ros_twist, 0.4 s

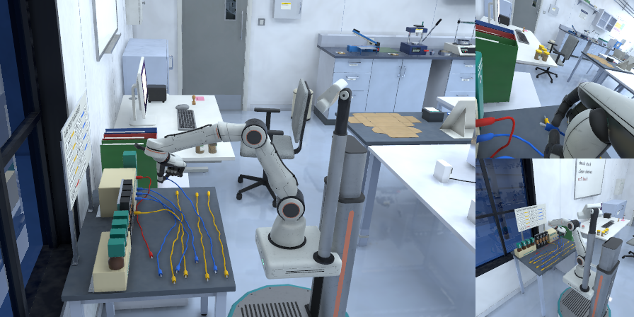R 591 -278 121, 13 -22 -97, -62 -78 9, 0, tips 25 54 154, 28 80 156, 9 64 89, -14 61 80, -31 59 72. Base. Camera 560 1735 1109, -14 -91 -40, -99 13 4

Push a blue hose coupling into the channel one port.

twist: {linear: {x: 0.039, y: 0.094, z: -0.040}, angular: {x: -0.06, y: 0.03, z: 0.69}}
gripper: {position: 0.000}
thumb: {thumb_x: 0.000, thumb_y: 0.000, thumb_z: 0.000}
index: {index_x: 0.000, index_y: 0.000, index_z: 0.000}
middle: {middle_x: 0.000, middle_y: 0.000, middle_z: 0.000}
ring: {ring_x: 0.000, ring_y: 0.000, ring_z: 0.000}
little: {little_x: 0.000, little_y: 0.000, little_z: 0.000}
cmd_vel: {linear: {x: 0.000, y: 0.000}, angular: {z: 0.000}}
